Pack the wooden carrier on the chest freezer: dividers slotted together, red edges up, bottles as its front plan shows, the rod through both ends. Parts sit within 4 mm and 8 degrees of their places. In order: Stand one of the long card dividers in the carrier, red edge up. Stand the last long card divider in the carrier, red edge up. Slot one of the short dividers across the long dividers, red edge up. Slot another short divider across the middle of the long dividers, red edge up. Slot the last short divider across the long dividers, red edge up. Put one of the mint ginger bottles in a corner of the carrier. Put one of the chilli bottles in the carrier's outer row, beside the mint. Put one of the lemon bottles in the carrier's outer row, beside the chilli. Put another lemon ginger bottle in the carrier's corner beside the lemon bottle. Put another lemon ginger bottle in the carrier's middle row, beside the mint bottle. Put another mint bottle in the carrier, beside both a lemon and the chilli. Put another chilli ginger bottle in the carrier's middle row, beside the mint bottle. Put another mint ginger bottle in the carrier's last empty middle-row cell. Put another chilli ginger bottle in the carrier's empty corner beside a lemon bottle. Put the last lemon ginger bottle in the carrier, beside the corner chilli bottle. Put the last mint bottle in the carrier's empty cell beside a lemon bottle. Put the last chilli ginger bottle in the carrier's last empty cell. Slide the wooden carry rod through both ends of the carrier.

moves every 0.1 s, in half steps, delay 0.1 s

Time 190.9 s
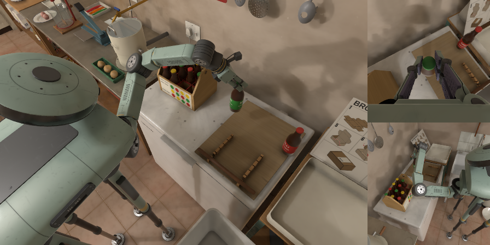C554 R541660415563577515523500403026e432654445

R396472538500498500500
R396472538
R396472538500498500500e419526503
R394472542e420530500
R398474542500498500500e428528497
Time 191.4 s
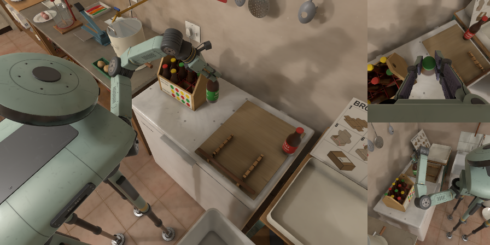C554 R514653426562577516525500403026e409659448

R404478550
R408486557498498501500
R422500568497498499500
R438512576499496498500e430528482
R458520575e440520482
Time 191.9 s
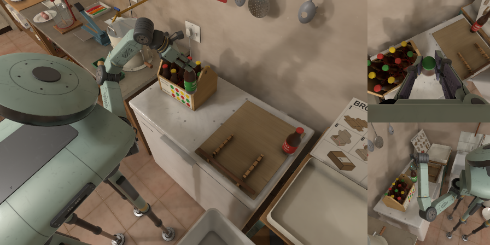C554 R490650439562577517527499404026e391668446

R472522566
R483524561500498500500
R484526560
R484522554
R486518544
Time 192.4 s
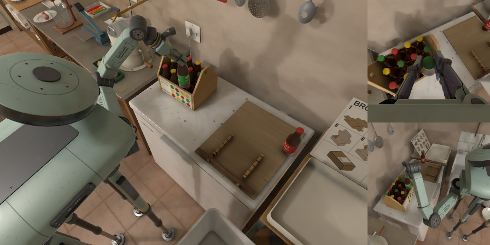C554 R482656457562576518529499404026e382675444

R493510528
hold
hold
hold
hold
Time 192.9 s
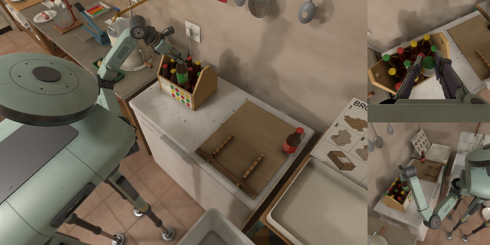C554 R481659464562577518529499404026e381677444

hold
hold
R499496498
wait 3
R499500498
R499504498497500499500
R497514499
R498524501
R500530500
